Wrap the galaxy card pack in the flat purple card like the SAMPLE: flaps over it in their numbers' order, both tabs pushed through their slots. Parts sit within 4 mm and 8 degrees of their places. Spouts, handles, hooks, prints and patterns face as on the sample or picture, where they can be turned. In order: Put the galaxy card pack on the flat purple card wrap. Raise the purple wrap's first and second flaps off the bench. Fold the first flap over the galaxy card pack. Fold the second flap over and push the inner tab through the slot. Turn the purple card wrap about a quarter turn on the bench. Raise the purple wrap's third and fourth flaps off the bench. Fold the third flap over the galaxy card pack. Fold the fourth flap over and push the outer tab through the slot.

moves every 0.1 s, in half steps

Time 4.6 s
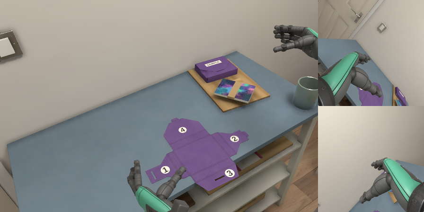C541 R585606445406513531531493595096t515488623i521606624m504606625r487607622l472604602e691586447 L490639353521513597598497479096t515512623i521394624m504394625r487393622l472396602e562694312

hold
B500503499
B500510495
B501520490
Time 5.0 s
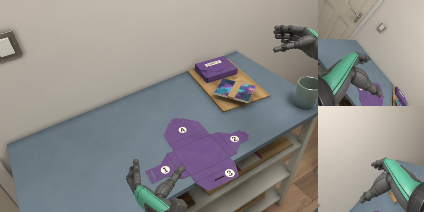C541 R584606445406513532532494595096t515488623i521606624m504606625r487607622l472604602e690586446 L488638354522513597598497478096t515512623i521394624m504394625r487393622l472396602e560694311

B501530486
B502538482
B502545479
B502551476
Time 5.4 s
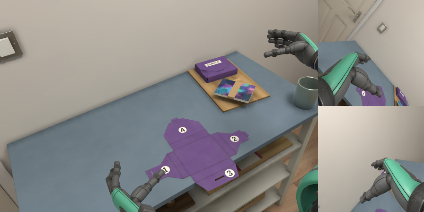C541 R575606438408513537537493593096t515488623i521606624m504606625r487607622l472604602e683586435 L475639352527513595596497473096t515512623i521394624m504394625r487393622l472396602e546694307

B502555474
B503557473
B503557473
B503555474
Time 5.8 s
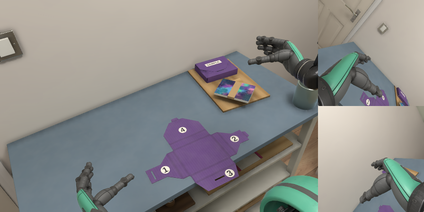C541 R563606429411513545544493590096t515488623i521606624m504606625r487607622l472604602e670586418 L456639352535512593594496465096t515512623i521394624m504394625r487393622l472396602e524694301

B503551475
R503500502 B503546478
B502540481
B501532485
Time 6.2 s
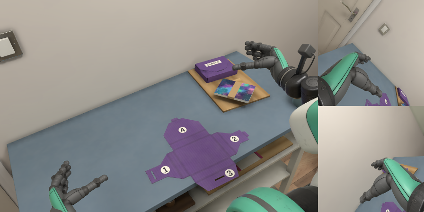C541 R553606423414513550550493587096t515488623i521606624m504606625r487607622l472604602e659586405 L441639353541512590591496459096t515512623i521394624m504394625r487393622l472396602e505694298

B500523489
B500513494
hold
hold
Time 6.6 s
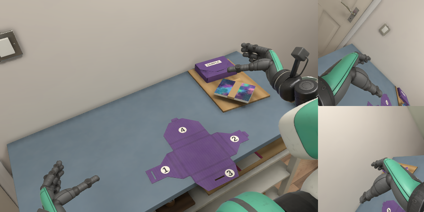C541 R550606422415513551551493586096t515488623i521606624m504606625r487607622l472604602e655586400 L437639353542512590591496458096t515512623i521394624m504394625r487393622l472396602e498694297

hold
hold
hold
hold
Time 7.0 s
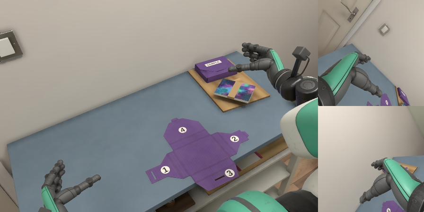C541 R550606422415513551551493586096t515488623i521606624m504606625r487607622l472604602e655586400 L437639353542513590591496458096t515512623i521394624m504394625r487393622l472396602e499694297

hold
hold
hold
Rt500497499i500504498m500501499
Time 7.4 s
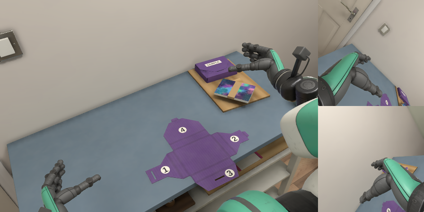C541 R551606422415513551551493586096t515488623i521606624m504606625r487607622l472604602e655586400 L438639353542513590591497458096t515512623i521394624m504394625r487393622l472396602e499694297

Rt499490495i500512494m500508496r500504498l500502499
Rt500482489i500519488m500514491r500508495l499507495
Rt500480486i500520486m500516489r500518488l499513490
Rt501485488i500515487m500516488r500519486l499515487
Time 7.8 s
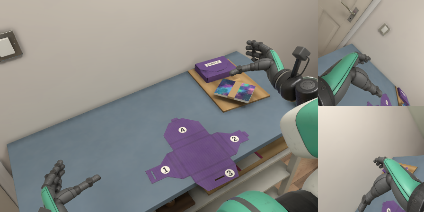C541 R551606422415513551551493586096t515469612i521624613m504621616r487619614l471613596e655586400 L438639353542513590591497458096t515512623i521394624m504394625r487393622l472396602e499694297

Rt503492492l498515485
Rt500497496i500504496m500507494r500508493
Rt498499498l499504495
Rt498500499l499503496
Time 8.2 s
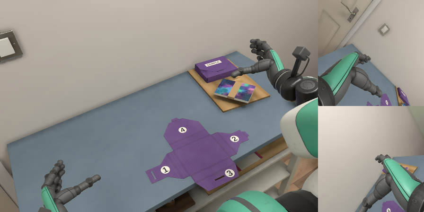C541 R551606422415513551551493586096t515464606i521630607m504630608r487630605l470623586e655586400 L438639353542513590591497458096t515512623i521394624m504394625r487393622l472396602e499694297

Rl499502497 Li499500500m500505500r500501500
Rt501500500 Li497500500m500529496r500518501l500505503
Li495500500m501554477r501547490l503533506
Li495500500m502554460r502563461l507560489
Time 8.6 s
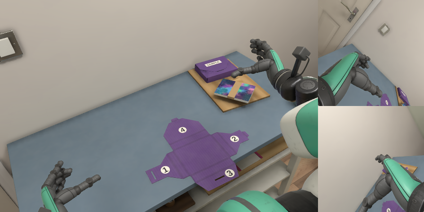C541 R551606422415513551551493586096t515464606i521630607m504630608r487631604l470623586e655586400 L438639353542513590591497458082t515512623i517395624m505436614r488426619l474415609e499694297

Lm502533455r502546449l507559460
Lm501511470r501520456l502532454
Ll500507468
Lm500501496r501501493l501498489
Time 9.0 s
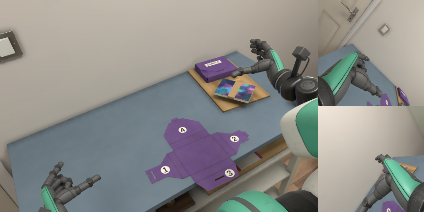C541 R551606422415513551551493586096t515464606i521630607m504630608r487631604l470623586e655586400 L438639353542513590591497458072t515512623i515395624m506456575r489460568l478461563e499694297

Lr501500498l500499497
Lr501500499l501500498
Lr500500499
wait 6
R497502501497498501500
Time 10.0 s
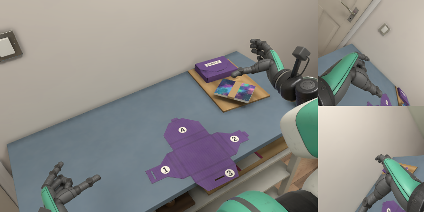C541 R550606422415513551551494586096t515464606i521630607m504630608r487631604l470623586e655586400 L438639353542513590591497458071t515512623i515395624m506457574r490460566l479461560e499694297

R491510499493496500500
R483520501486494501500
R474528501478490501500
R468536499471486501500
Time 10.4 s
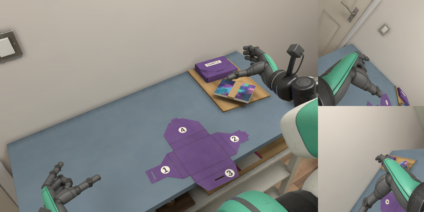C541 R546611422412518544546505589096t515464606i521630607m504630608r487631604l470623586e654587402 L438639353542513590591497458071t515512623i515395624m506457574r490460566l479461560e499694297

R462544494464484502500e493514512
R455548489456482507500e489516514
R447552483448478509500e489524519
R443552475442476512500e489530522
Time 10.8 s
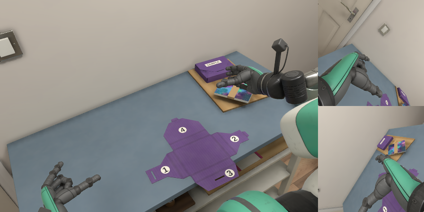C541 R535622418406525524532538587096t515464606i521630607m504630608r487631604l470623586e651591406 L438639353542513590591497458071t515512623i515395624m506457574r490460566l479461560e499694297

R441546467436476518500e487534522
R438536460428476522500e490538524
R437522458423476528500e488542523
R437504458418478535500e488546523
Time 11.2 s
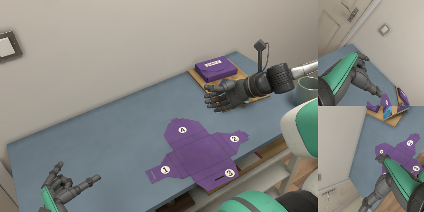C541 R521628409401511497507581558096t515464606i521630607m504630608r487631604l470623586e648599411 L438639353542513590591497458071t515512623i515395624m506457574r490460566l479461560e499694297

R437482465413480541500e491550523
R441460478409484548500e488552521
R448440501406490556500e490558520
R458422531403498561500e494560518
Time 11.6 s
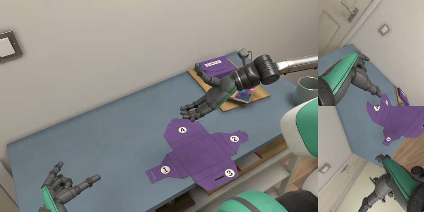C541 R509617407405469495469595494096t515464606i521630607m504630608r487631604l470623586e646610415 L437639353542513590591497458071t515512623i515395624m506457574r490460566l479461560e499694297

R474418566403506565500e491566515
R493418605403514568500e493568512
R513432643404522571500e495570509
R537454676405532574500e497568505
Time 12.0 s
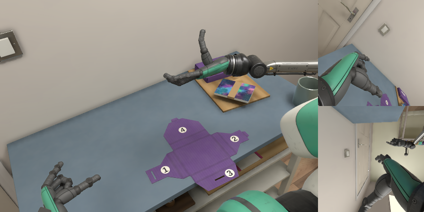C541 R510600433433438541427545449096t515464606i521630607m504630608r487631604l470623585e644623418 L438639353542513590591497458071t515512623i515395624m506457574r490460566l479461560e499694297

R566486702408542573500e499568502
R591520715411548570500e498568499
R613554712414554570500e496564495
R630586696417558569500e492560493
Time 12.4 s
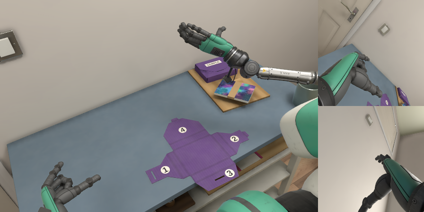C541 R533607479487460591407472475096t515464606i521630607m504630608r487631604l469624585e644637418 L438639353542513590591497458071t515512623i515395624m506457574r490460566l479461560e499694297

R638606671418560570500e488554493
R636622639420560571500e481550493
R624628604424558573500e474544494
R610628570429556576500e469536493
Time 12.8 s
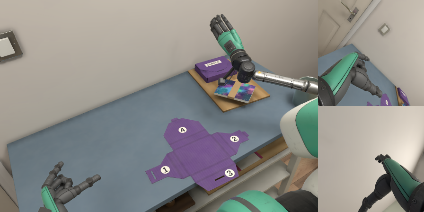C541 R563635506533521592438431538096t515464606i521630607m504630608r487631604l469624585e640647416 L438639353542513590591496458071t515512623i515395624m506457574r490460566l479461560e499694297

R587624538435554578500e464530495
R563614512440552576500e459524494
R537604492445550572500e455520494
R519590476451548566500e455514494
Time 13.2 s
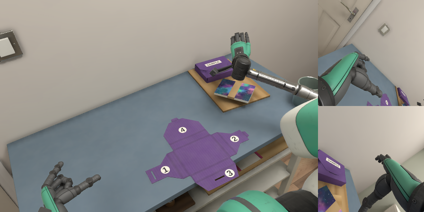C541 R575661506535574558499439579096t515464606i521630607m504630608r487631604l469624585e633653415 L438639353542513590591497458071t515512623i515395624m506457574r490460566l479461560e499694297

R503578467455544559500e456510495
R493564461461538549500e461508495
R488550462467532539500e468506495
R487538467475526530500e474502496
